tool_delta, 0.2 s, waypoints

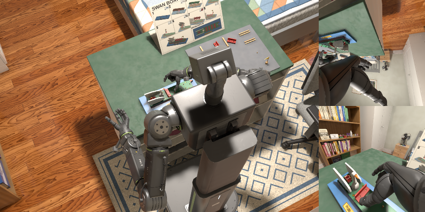R 8 1754 997, -42 82 -39, -70 -1 72, 44, tips 13 0 104, 12 78 105, 6 36 62, -8 34 55, -18 33 50. L -273 1634 765, -70 -28 65, -30 -72 -63, 81, tips 13 10 103, 18 -89 104, 3 -90 105, -11 -90 102, -24 -88 86. Base. Camera 1866, -2 90 44, 100 3 0

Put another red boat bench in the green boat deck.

R498500500500500500501t500500500i500499500m500500500r500500500l500500500 L499499500500500500500t500500500i500500500m500500500r500500500l500500500 B505455562
